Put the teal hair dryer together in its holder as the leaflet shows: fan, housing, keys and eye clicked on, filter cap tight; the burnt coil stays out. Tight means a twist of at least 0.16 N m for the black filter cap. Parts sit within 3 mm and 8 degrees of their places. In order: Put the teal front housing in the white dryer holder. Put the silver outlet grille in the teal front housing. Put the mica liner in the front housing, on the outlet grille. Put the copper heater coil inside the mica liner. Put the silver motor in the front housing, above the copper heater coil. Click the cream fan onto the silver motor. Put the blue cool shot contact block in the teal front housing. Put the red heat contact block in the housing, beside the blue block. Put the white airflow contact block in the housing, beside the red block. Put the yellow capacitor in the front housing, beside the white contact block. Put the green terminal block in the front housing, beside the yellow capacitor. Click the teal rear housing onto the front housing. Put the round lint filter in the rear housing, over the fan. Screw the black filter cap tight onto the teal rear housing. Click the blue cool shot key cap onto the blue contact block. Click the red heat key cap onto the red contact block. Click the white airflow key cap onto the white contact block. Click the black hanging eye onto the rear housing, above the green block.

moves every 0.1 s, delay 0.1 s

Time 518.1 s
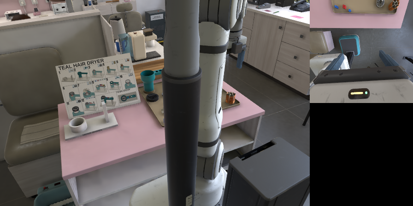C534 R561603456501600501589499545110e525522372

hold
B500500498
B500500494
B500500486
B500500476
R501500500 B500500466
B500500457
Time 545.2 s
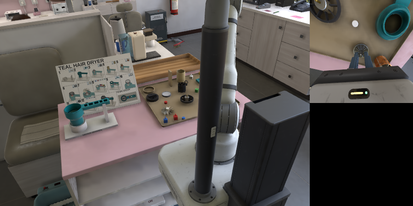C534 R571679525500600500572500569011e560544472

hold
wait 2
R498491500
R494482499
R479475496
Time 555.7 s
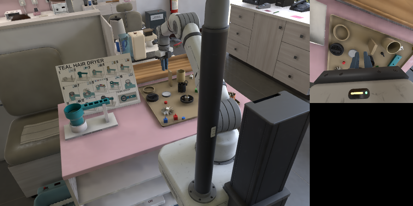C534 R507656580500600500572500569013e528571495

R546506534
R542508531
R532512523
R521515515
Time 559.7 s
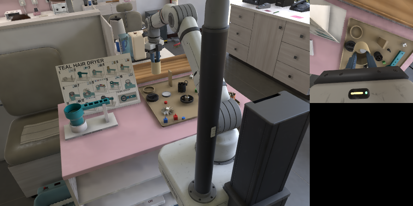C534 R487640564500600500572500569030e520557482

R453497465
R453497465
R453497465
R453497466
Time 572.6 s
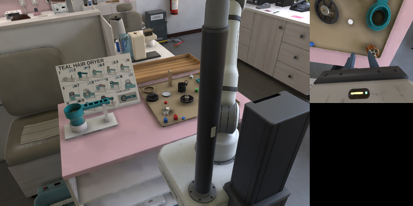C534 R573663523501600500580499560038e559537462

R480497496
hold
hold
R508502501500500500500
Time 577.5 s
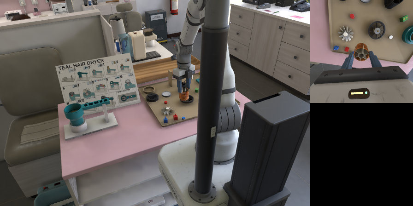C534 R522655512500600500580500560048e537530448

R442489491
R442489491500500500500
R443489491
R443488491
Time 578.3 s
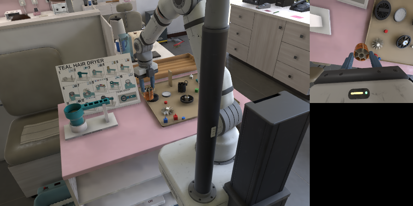C534 R473645501500600500580499560048e519532443

R443489491
R443489491
R443488491
R443488491
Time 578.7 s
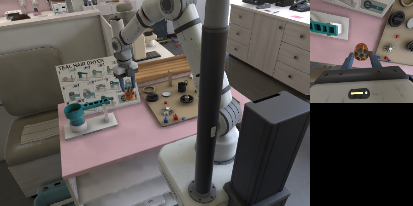C534 R449640497500600500580500560048e508536444

R443489491
R443489491
R443489490
R443489490
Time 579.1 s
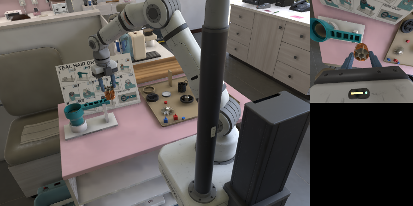C534 R426635492500600500580500560048e496543444

R443489491
R443490491
R443494491
R445500491
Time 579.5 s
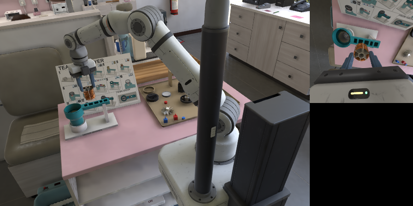C534 R406631488500600500580500560048e485551445

R455510492
R468518495
R484518498
R494513499
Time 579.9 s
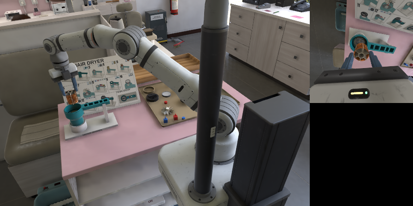C534 R387635484500600500580500560048e471566446

R499509499
R500508500
hold
R501501500
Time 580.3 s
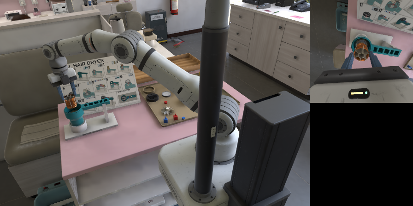C534 R385640483500600500580500560048e469568446

hold
hold
hold
R500509500
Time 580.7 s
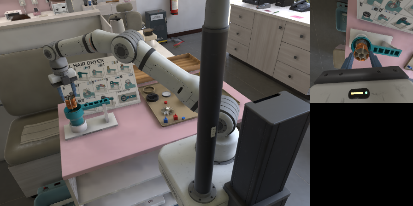C534 R385640483500600500580500560048e470568446

R500517500
R500522500500500499500
R500520500
R501516500
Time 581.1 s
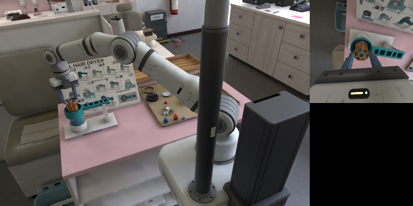C534 R385646483500600500580500560048e469570446

R501512500
R500509500
R500508499
hold
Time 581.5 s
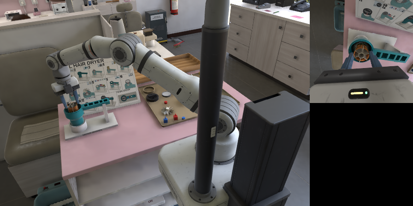C534 R385651484500600500580500560048e468572447

R500501500
hold
hold
R500504500
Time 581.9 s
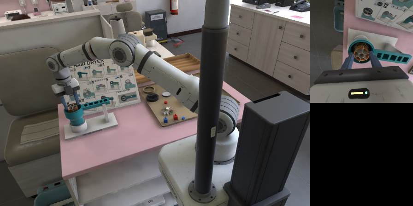C534 R385653483500600500580500560048e467572447

R500509500
R500514500
R501515499
R501512499
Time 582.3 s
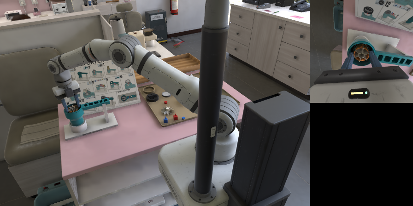C534 R385657483500600500580500560048e467573447

R500507500
R500503500
R500501500500500500510
R500499500500500500505
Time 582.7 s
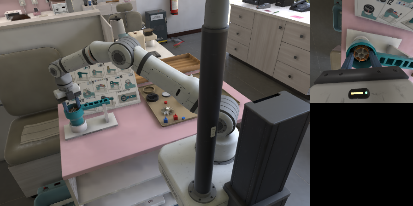C534 R385660483500600500580500560048e466574447

R500499500
hold
R500498500
R500491500
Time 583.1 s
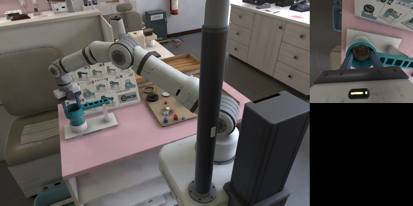C534 R385660483501600500580500560053e466574447

R501481500
R503465500
R509457502
R526468508
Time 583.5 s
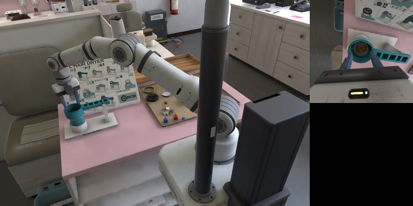C534 R387647484500600500580500560053e469569446

R544487513
R553501517
R554506516500500500491
R554509516
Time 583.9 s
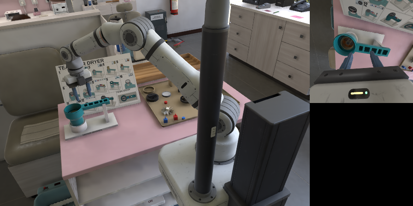C534 R403645490500600500580500560053e479558447

R555508516
R555508517
R554508517
R554509516
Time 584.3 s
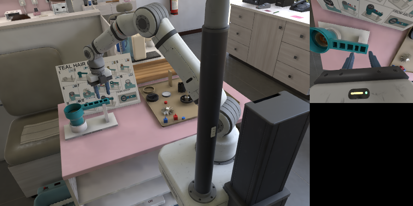C534 R425649498500600500580500560044e491548449

R554508516
R554508516
R554508517
R554509517
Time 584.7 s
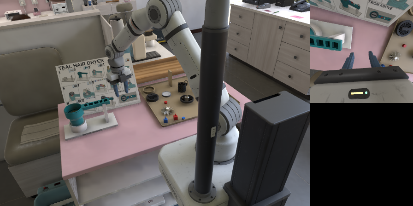C534 R450653506500600500580500560044e505541453

R554509516
R554508516
R554508516500500500500
R554508517
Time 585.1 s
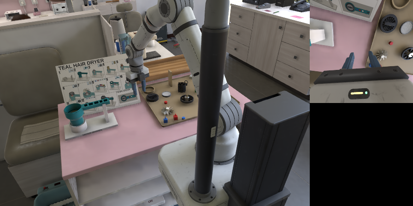C534 R470656513500600500580500560044e512539455

R553509516
R553509516
R554508516
R554508517
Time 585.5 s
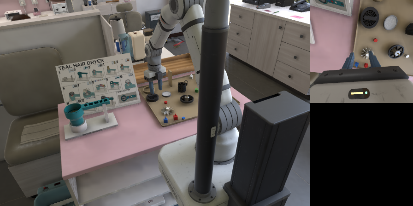C534 R491660521500600500580500560044e521538459

R554509517
R554509516
R553509516
R551509516
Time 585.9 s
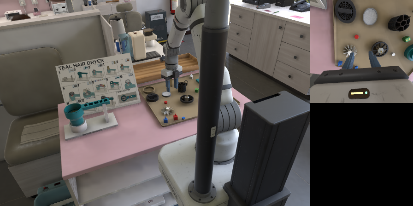C534 R514663528500600500580500560044e530539464

R547510515
R536513511500500500500
R523514507
R511512503
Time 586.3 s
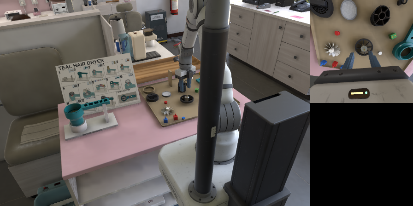C534 R531669535500600500580501560044e539543472

R504508501
R501504500
hold
hold
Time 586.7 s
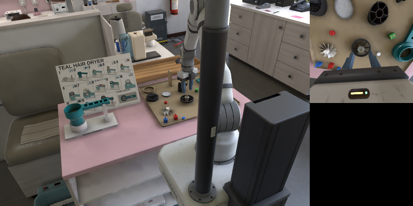C534 R533671535500600500580500560044e540544473

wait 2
R499508500
R499516500
R499524500
R500525500
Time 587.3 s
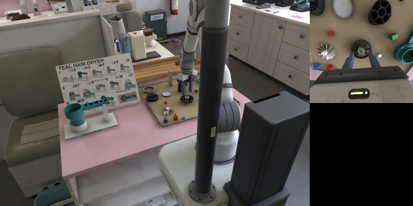C534 R532676535500600500580500560044e539546475

R500521500
R500512500
R500505500
hold
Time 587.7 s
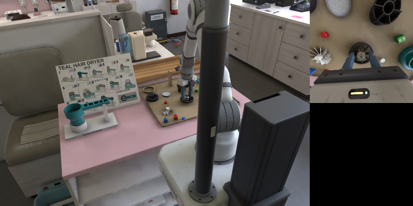C534 R532683535500600500580500560044e539550480

hold
R500500500500500500472
hold
hold
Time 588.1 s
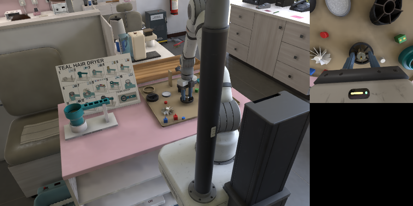C534 R532683535500600500580500560037e539550480

hold
hold
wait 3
R500490500
R497479499
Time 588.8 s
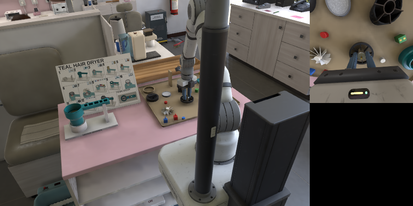C534 R532683535500600500580500560026e539550480

R485467495
R471462490
R458465487
R451473484
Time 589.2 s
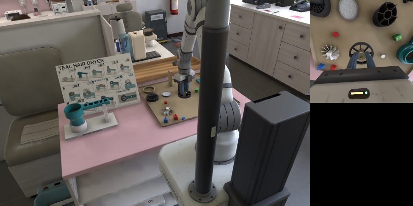C534 R524670533500600500580500560026e534542469

R447480483
R445484483
R445485483
R445485484
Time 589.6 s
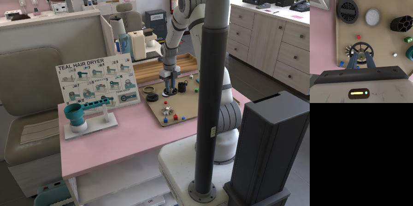C534 R505663526500600500580500560026e528539463

R445485483500500500500
R445486483
R445486483
R445485483
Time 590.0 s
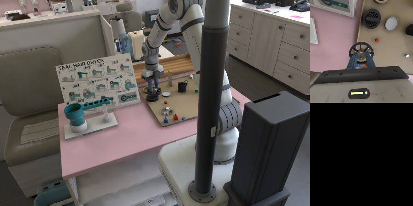C534 R480656517501600500580499560026e517538456

R445485483
R445485483
R445486484
R445486484
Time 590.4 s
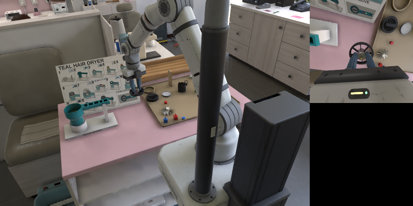C534 R460650510501600500580499560026e510539452

R445486483
R445485483
R445485483
R445485483
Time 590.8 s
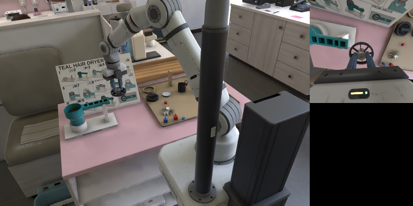C534 R435644501500600500580500560026e498543449

R445486483
R445486483
R445487483
R445490483
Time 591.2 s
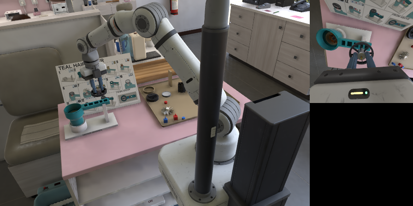C534 R413638493500600500580500560026e486551447

R445497483
R447505483
R458516487
R472524491
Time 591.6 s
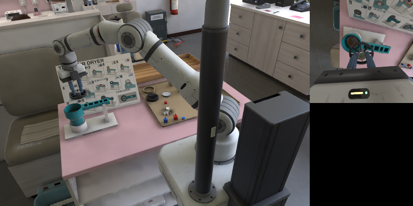C534 R391638485500600500580500560026e472565446

R487521496
R495514498
R499509500
R501508500
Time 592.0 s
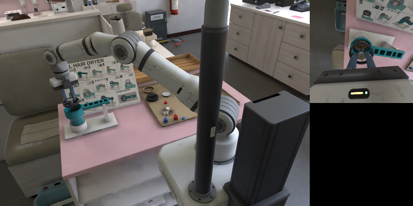C534 R385646483500600500580500560026e469570446

R501505500
hold
R500499500
hold
